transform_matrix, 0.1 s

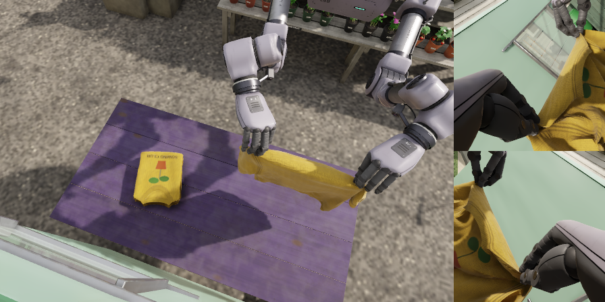R 745 -119 498, 47 13 -87, 63 64 44, 0, tips 14 42 125, 21 53 126, 5 54 125, -11 47 121, -28 48 109. L 744 132 499, 47 -13 -87, -63 64 -44, 0, tips 13 -40 125, 21 -50 126, 5 -53 125, -11 -47 121, -28 -49 109. Base. Camera 1053 -103 1138, -39 -13 -91, -33 94 1
right matrix: -0.618 0.631 0.469 0.745 0.756 0.641 0.135 -0.119 -0.216 0.438 -0.873 0.498; gripper: 0.000; thumb: 0.014 0.042 0.125; index: 0.021 0.053 0.126; middle: 0.005 0.054 0.125; ring: -0.011 0.047 0.121; little: -0.028 0.048 0.109
left matrix: -0.617 -0.631 0.470 0.744 -0.757 0.640 -0.134 0.132 -0.216 -0.439 -0.872 0.499; gripper: 0.000; thumb: 0.013 -0.040 0.125; index: 0.021 -0.050 0.126; middle: 0.005 -0.053 0.125; ring: -0.011 -0.047 0.121; little: -0.028 -0.049 0.109
base: 0.000 0.000 0.000

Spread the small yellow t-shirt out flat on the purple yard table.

right matrix: -0.619 0.632 0.466 0.744 0.756 0.641 0.134 -0.119 -0.214 0.435 -0.874 0.498; gripper: 0.001; thumb: 0.018 0.070 0.112; index: 0.020 0.036 0.119; middle: 0.005 0.047 0.122; ring: -0.010 0.048 0.121; little: -0.029 0.048 0.109
left matrix: -0.618 -0.633 0.467 0.742 -0.757 0.640 -0.134 0.132 -0.214 -0.436 -0.874 0.498; thumb: 0.018 -0.070 0.112; index: 0.020 -0.034 0.119; middle: 0.005 -0.046 0.122; ring: -0.011 -0.047 0.122; little: -0.029 -0.049 0.109
